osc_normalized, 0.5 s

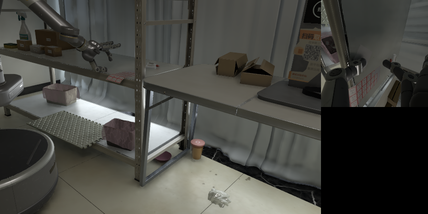R 571 276 639, 60 51 -62, 45 42 79, 42, tips 0 -33 176, 30 125 157, 0 32 178, -30 119 162. Camera 614 -1237 957, 17 92 -36, 99 -16 3

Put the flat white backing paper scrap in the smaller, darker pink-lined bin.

[-0.103, -0.092, 0.116, -0.044, 0.079, -0.019, 0.20, 0.000, -0.006, -0.003, 0.000, 0.000, 0.000, 0.000, 0.013, 0.000, 0.000, 0.000, 0.000]
